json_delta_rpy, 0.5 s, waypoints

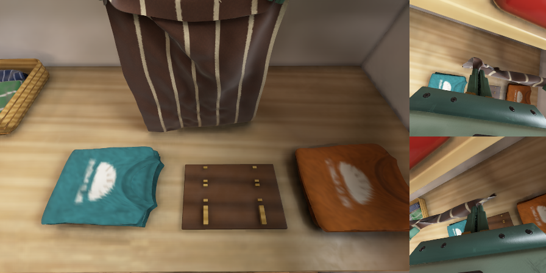R 484 -90 1142, 51 13 -85, -11 -97 -22, 2. L 487 126 1144, 51 -13 -85, -3 -99 13, 3. Base. Head 0 54. Camera 196 0 1235, 58 0 -81, 0 -100 0

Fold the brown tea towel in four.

{"right": {"position": {"x": -28.7, "y": 0.1, "z": 62.9}, "rotation": {"roll": 0.0, "pitch": -1.0, "yaw": 0.0}, "grip": 0.05}, "left": {"position": {"x": -28.6, "y": 0.0, "z": 63.3}, "rotation": {"roll": 0.0, "pitch": -0.8, "yaw": 0.3}, "grip": 0.04}, "base": {"forward": 0.1, "left": -0.2, "turn_left": 0.0}}
